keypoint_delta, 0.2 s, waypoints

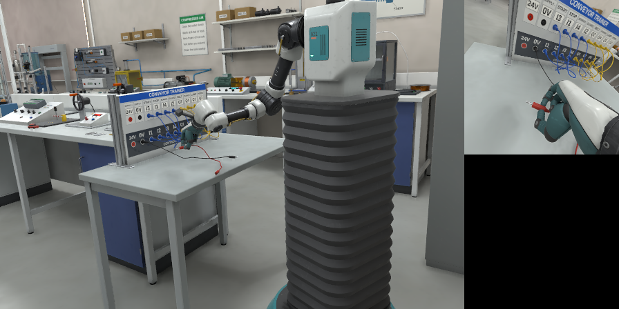R -228 381 1634, -28 96 -3, -40 -9 91, 0, tips 18 36 105, 19 58 107, 7 45 63, -10 43 55, -22 42 50. Base. Camera 1256, -1 25 97, 100 6 0

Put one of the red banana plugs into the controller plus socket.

R503498500498500503502501495t501504498i501495498m500500500r500500500l501499501 B506493500
